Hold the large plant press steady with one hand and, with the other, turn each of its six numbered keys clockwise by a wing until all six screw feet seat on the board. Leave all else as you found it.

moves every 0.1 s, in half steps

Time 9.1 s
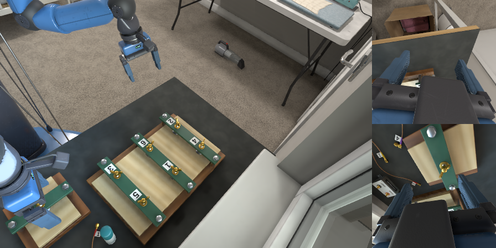C552 R440642290515599497445511583094e361604324 L483642406528596492583480551094e392610426

R500500500500500500488 L500500500500500500487
R504482505498494499500 L503478497499502498500
R510454514496484495476 L510446491501504496474
R521450531491466490500 L521444477500508494500
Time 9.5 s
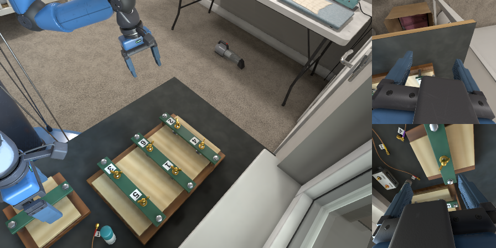C552 R441636292518598496438514577087e361604324 L485635405530595492584477550076e394610426

R535470550485446484464 L531470464500514492472
R545484568480428481500 L544490450501520487500
R549488586473414479480 L552494435502524485486
R550490596469406478500 L553490424502528485500
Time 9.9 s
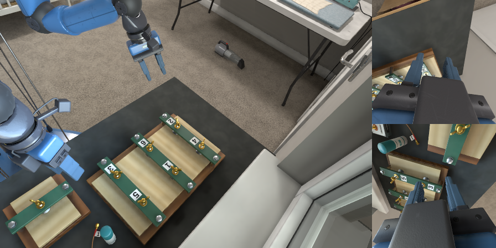C552 R451632309535593494410535527046e359606329 L495632392537592488588469535042e402610423

R546494601467404478500 L552486419499528484500
R540498605465406479500 L549486415500528485500
R535504609465408479500 L546490412502528485500
R528512604465414481500 L540494416501526487500
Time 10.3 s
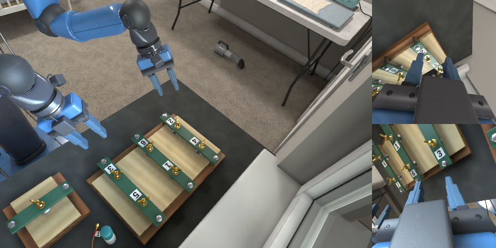C552 R460632332551586501424546454046e355607335 L505630374544588480590459516042e411608418

R521518596468424484500 L530500425501522489500
R514518577473440487500 L522500440502518491500
R508518556480458489500 L515500456500514494500
R503512532490474493500 L509500474
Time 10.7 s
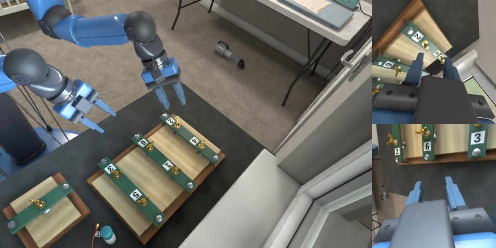C552 R463636347557582507454539420046e352608338 L510630362546586475589454505042e417606413

R499504513
hold
hold
hold
L500500500 B501502495
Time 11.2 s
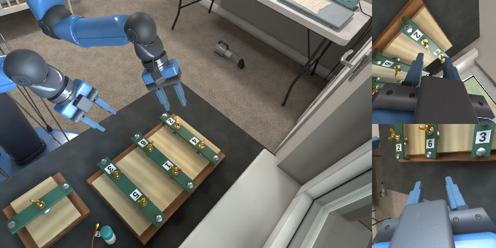C552 R463636348558581508456539419046e351608338 L510630361546585475589454505042e417605412

B502507481
B505513464
B507518450
R504502501 B508522441
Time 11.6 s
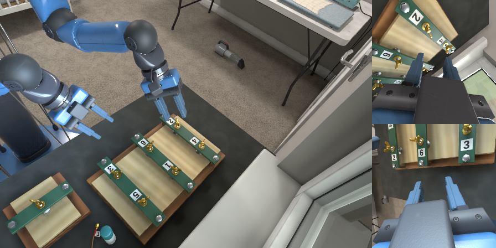C552 R461636339558581502448539424046e350608341 L510629348543585471589454496042e423605408

B508523438
B509521442
B507517451
B504512465
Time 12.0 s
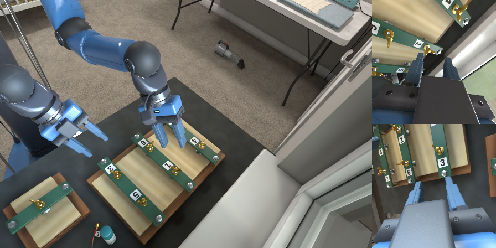C552 R460636326558581492436539434046e350608346 L509630326537585464587454481042e433605400

B502506483
hold
hold
hold
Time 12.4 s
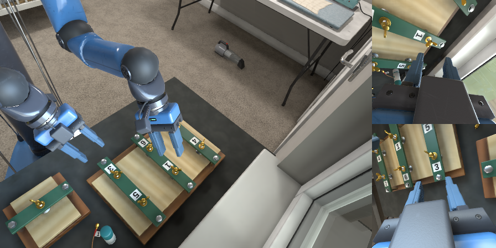C552 R458636323558581491434539436046e349608347 L508630322536585463586454478042e434605398

hold
hold
R500512500498500494500 L503504498513522494483
R501524502498500489500 L507508496526546488500
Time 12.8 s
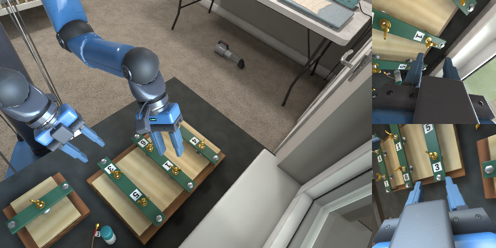C552 R459636323558581490434540436046e348608347 L508630322536586463585454476042e435605398

R504536502497500485500 L509510492535568484500
R506542501497500481500 L511514491541582483500
R510546501498500482500 L513516491543590481500
R516544499498500487500 L513516491542592484500
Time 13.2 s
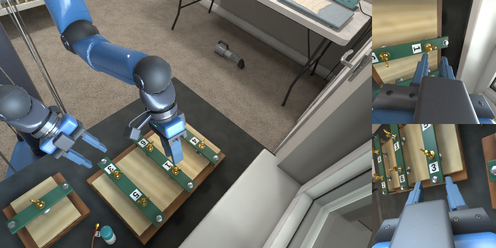C552 R460646323568572489440546435046e343609349 L511633320528592471544461419025e441602392

R519534497 L512520492540594488500
R518524498499500498460 L512526492534592490500
R515516497499500498460 L508532495524570494500
R509512499500500500460 L505536497515544497500
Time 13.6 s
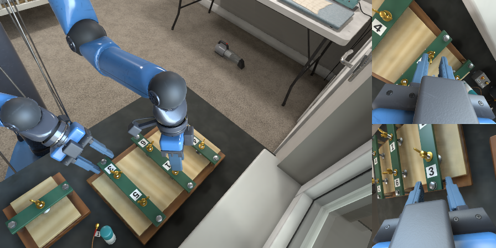C552 R464652323570570488442548434042e345609348 L513639318519596480483484403025e447597386

R504506499500500500460 L501532497506522498500
R503502501500500500490 L500524500502506499500
R503502501500500500490 L498514501
R503502501500500500490
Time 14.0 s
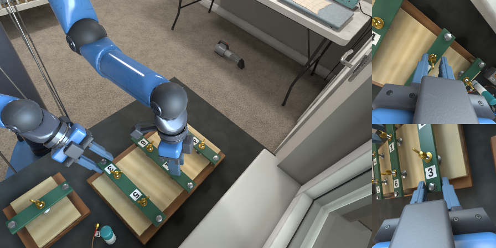C552 R464653322571570488442548434033e345609348 L513645318518597482473487405025e447597385

hold
hold
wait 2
L502500499505522497476
L502500499509548492500
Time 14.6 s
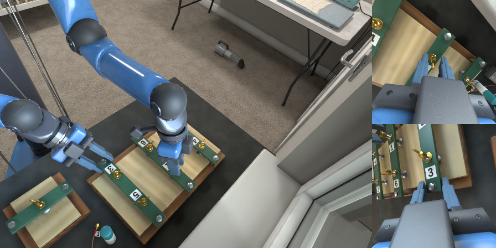C552 R464653322571570488442548434033e345609348 L513645318518597482467489406025e447597385

L502500499515578486500
L500500500518602481500
L502500499520612480500
L503502501520614480500
